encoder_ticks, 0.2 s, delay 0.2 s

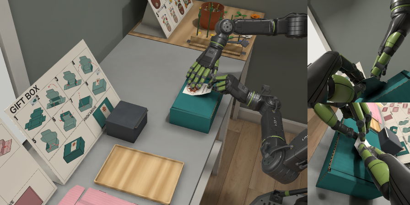R joints 53 32 -55 74 91 -65 -54, 539 -111 56, 1 11 -99, 21 97 11, 30, tips 56 104 74, 27 143 97, 4 153 102, -18 145 97, -40 123 85. L joints 29 13 -79 94 -72 -79 94, 500 -19 106, 91 4 -42, -42 1 -91, 0, tips 15 -43 123, 22 -52 125, 7 -52 124, -10 -43 56, -22 -42 51. Torso joints 458. Base. Camera 265 1055 948, 30 -70 -65, -91 -41 1
2647,2413,1427,2889,3081,1312,1434,30,56,104,74,27,143,97,4,153,102,-18,145,97,-40,123,85,2383,2194,1146,3117,1234,1153,3113,0,15,-43,123,22,-52,125,7,-52,124,-10,-43,56,-22,-42,51,458,0,0,2048

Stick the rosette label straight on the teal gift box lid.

2625,2392,1423,2859,3072,1336,1406,30,55,104,75,27,143,97,4,153,102,-18,145,97,-40,123,85,2383,2195,1148,3117,1236,1154,3114,0,18,-64,113,20,-38,119,5,-39,116,-11,-43,56,-22,-42,51,458,0,0,2048
